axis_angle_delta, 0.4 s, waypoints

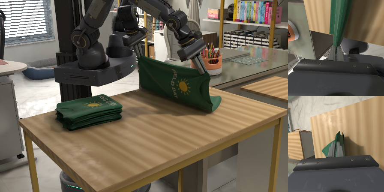R 658 -294 183, 46 11 -88, -47 -82 -34, 4. L 287 -79 185, 9 34 -94, -47 -82 -34, 4. Base. Camera 958 -1603 531, -37 87 -32, 92 38 -3

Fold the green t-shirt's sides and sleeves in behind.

right position: -1.5 -2.8 -2.9; rotation: 0.58 0.77 0.26 1.7; gripper: 0.0
left position: -1.5 -2.9 -2.9; rotation: 0.42 0.85 0.31 1.7; gripper: 0.0
base: 0.0 0.0 0.0
